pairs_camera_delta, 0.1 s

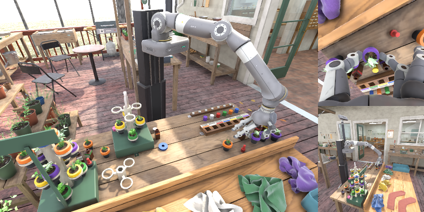R 550 166 926, 3 83 55, -99 -7 14, 45, tips 0 -36 176, 30 118 163, 0 33 177, -30 118 163. Base. Camera 1520, -2 -83 -55

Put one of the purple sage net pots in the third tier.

position x=-14 y=-25 z=-18 rotation rx=-0.1 ry=-2.5 rz=-1.7 grip=-15 thumb thumb_x=+0 thumb_y=+10 thumb_z=-2 index index_x=+0 index_y=-8 index_z=+6 middle middle_x=+0 middle_y=-15 middle_z=-3 ring ring_x=+0 ring_y=-8 ring_z=+6 | base forward=+0 left=+0 turn_left=+0.0
